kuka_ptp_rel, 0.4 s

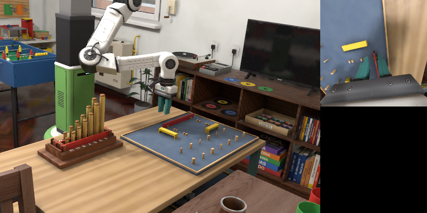R joints 84 48 -118 130 42 -99 -38, 660 -53 103, 0 -1 -100, -100 -1 0, 26. Torso joints 542. Base. Camera 1621 -1225 658, -61 72 -33, 74 66 8

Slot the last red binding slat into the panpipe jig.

PTP_REL {A1 -0.51, A2 -1.71, A3 -4.00, A4 -4.63, A5 -3.66, A6 4.35, A7 -0.06}
